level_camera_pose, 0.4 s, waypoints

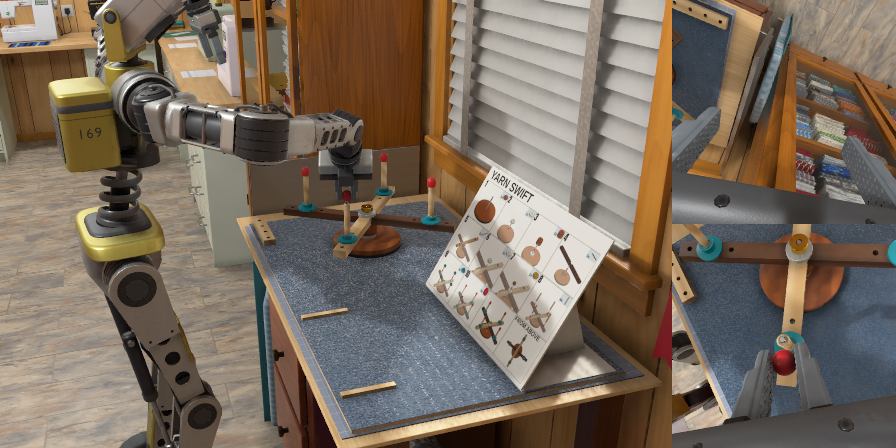R 10 566 1525, 1 86 52, 100 0 -2, 20. L -334 341 2002, 23 97 11, -43 0 90, 110. Base. Camera 778, -1 39 92, 100 2 0
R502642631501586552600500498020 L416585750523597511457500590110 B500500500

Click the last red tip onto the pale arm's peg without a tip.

R502642635502586552600500497000
